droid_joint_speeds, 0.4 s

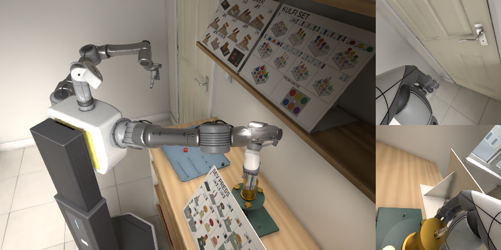R joints 45 116 -73 87 -82 99 -30, 269 -711 199, 0 0 -100, -98 -19 0, 58, tips 12 13 134, 26 87 135, 7 86 135, -11 45 62. L joints 97 47 -71 91 -112 93 -97, 661 83 318, 0 0 -100, -94 -35 0, 104, tips 9 10 133, 25 -112 135, 6 -113 135, -11 -113 131. Torso joints 754. Base. Camera -556 -848 1083, 70 40 -59, 49 -87 1

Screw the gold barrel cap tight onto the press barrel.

[-0.20, -0.13, -0.17, -0.66, 1.14, 0.11, 1.24, 0.58, 0.000, 0.000, 0.000, 0.000, 0.000, 0.000, 0.000, 0.000, 0.000, 0.000, 0.001, -0.002, 0.00, 0.00, 0.00, 0.00, 0.00, 0.00, 0.00, 0.00, 0.000, 0.000, 0.000, 0.000, 0.000, 0.000, 0.000, 0.000, 0.000, 0.000, 0.000, 0.000, 0.000, 0.000, 0.000, 0.000]
